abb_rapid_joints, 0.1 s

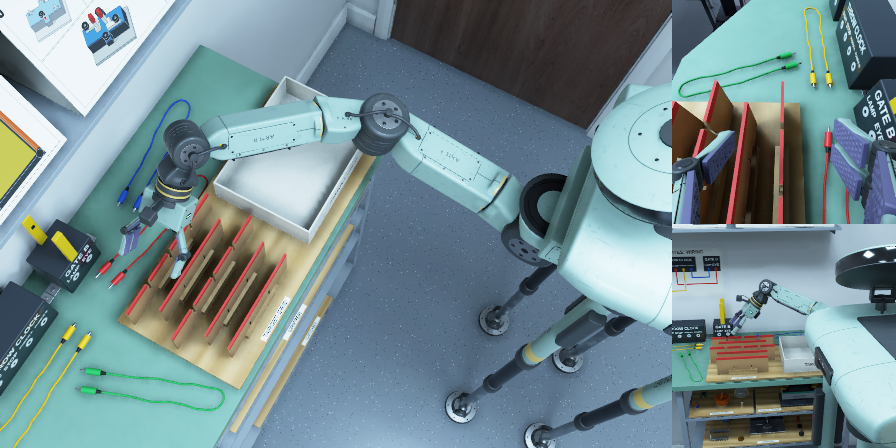R joints 10 102 -84 54 -56 70 -44, 862 359 136, 4 67 -74, 100 -6 0, 92. Torso joints 599. Base. Camera 414 674 1489, 11 -36 -93, -91 -41 5
MoveAbsJ [10.5,101.8,-84.3,54.2,-55.5,69.9,-43.9], vmax, fine, tool0;
g_MoveTo 91.7;
Set_torso [598.8];
Set_base [0.0,0.0,0.0];

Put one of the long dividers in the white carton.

MoveAbsJ [10.8,101.5,-84.4,55.0,-55.7,69.4,-43.7], vmax, fine, tool0;
g_MoveTo 51.8;
Set_base [-0.1,0.2,0.0];
